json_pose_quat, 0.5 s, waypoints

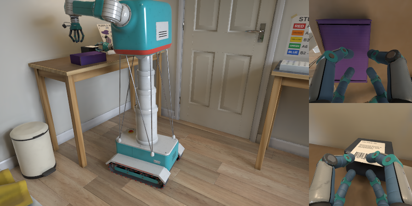R 645 -296 878, 99 13 -6, 6 -72 -69, 32, tips 0 -22 123, 22 0 123, 0 23 123, -22 0 123. L 562 18 968, 1 0 -100, 87 49 0, 36, tips 0 25 123, 25 0 123, 0 -25 123, -25 0 123. Base. Camera -653 1260 1133, 39 -84 -38, -91 -42 0
{"right": {"position": [0.645, -0.296, 0.878], "rotation": [0.299, -0.691, 0.226, -0.618], "gripper": 0.032, "thumb": [0.000, -0.022, 0.123], "index": [0.022, 0.000, 0.123], "middle": [0.000, 0.023, 0.123], "ring": [-0.022, 0.000, 0.123]}, "left": {"position": [0.562, 0.018, 0.968], "rotation": [0.002, 0.506, 0.862, 0.002], "gripper": 0.036, "thumb": [0.000, 0.025, 0.123], "index": [0.025, 0.000, 0.123], "middle": [0.000, -0.025, 0.123], "ring": [-0.025, 0.000, 0.123]}, "base": [0.000, 0.000, 0.000]}

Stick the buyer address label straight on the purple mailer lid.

{"right": {"position": [0.671, -0.302, 0.877], "rotation": [0.299, -0.690, 0.226, -0.619], "gripper": 0.031, "index": [0.023, 0.000, 0.123], "ring": [-0.023, 0.000, 0.124]}, "left": {"rotation": [0.004, 0.506, 0.863, 0.002], "thumb": [0.000, 0.024, 0.123], "index": [0.024, 0.000, 0.123], "middle": [0.000, -0.024, 0.123]}}
